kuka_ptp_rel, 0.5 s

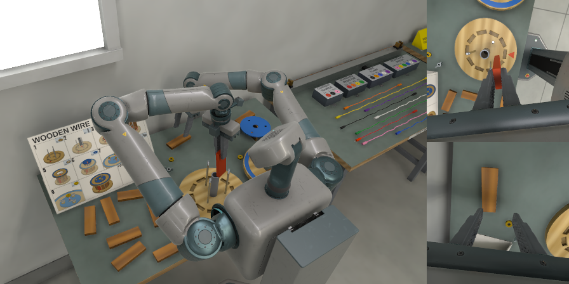R joints 101 19 -110 72 -68 69 -51, 729 -75 963, 1 19 -98, -99 -14 -4, 62. L joints 117 16 -81 122 121 -83 35, 360 -30 1163, -4 -9 -99, -95 -30 7, 14. Torso joints 699. Base. Camera -363 559 2115, 57 -43 -69, -54 -84 8

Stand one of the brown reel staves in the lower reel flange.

R: PTP_REL {A1 -4.33, A2 -4.86, A3 -1.94, A4 -8.57, A5 -2.76, A6 1.34, A7 -4.73}
L: PTP_REL {A1 -8.08, A2 -8.68, A3 -10.72, A4 7.71, A5 -16.51, A6 5.83, A7 5.63}
L: GRIP(0.0)
